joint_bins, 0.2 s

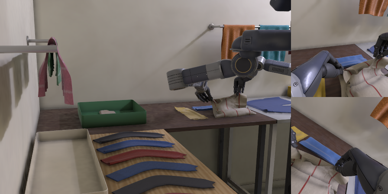R joints 31 72 -78 85 45 -65 53, 616 -79 115, 7 17 -98, 99 6 8, 0, tips 14 41 125, 21 51 126, 4 49 125, -12 47 122, -27 49 109. L joints 52 74 -100 89 59 -21 64, 602 103 95, 16 -64 -75, -98 -4 -17, 0, tips 12 -40 126, 20 -50 125, 3 -50 126, -13 -47 122, -27 -49 109. Torso joints 486. Base. Camera -1135 972 468, 95 -25 -19, -26 -97 0

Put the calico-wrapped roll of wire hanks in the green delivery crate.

129 130 130 134 129 120 135 0 128 128 128 128 128 128 128 128 128 128 128 128 128 128 128 131 135 124 130 148 134 117 0 128 128 128 128 128 128 128 128 128 128 128 128 128 128 128 128 128 128 128
